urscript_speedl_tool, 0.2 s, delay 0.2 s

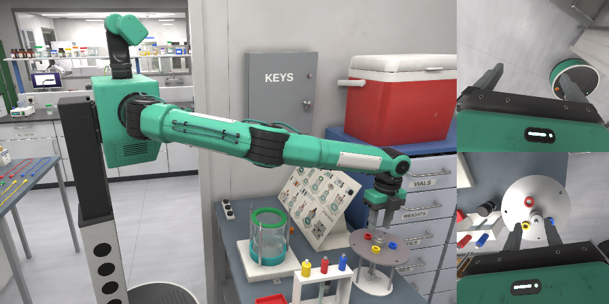R 451 521 737, 0 100 -1, 96 1 27, 43. L -284 605 1826, 0 100 0, 44 0 -90, 110. Base. Camera 736, -1 35 94, 100 2 0

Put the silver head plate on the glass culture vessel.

speedl(in_tool([0.001, 0.011, 0.107, 0.00, 0.00, 0.00]), a=5) # right
rq_move(156) # right
speedl(in_tool([0.002, 0.000, 0.001, 0.00, 0.00, 0.00]), a=5) # left
rq_move(0) # left
set_base([0.000, 0.000, 0.00])
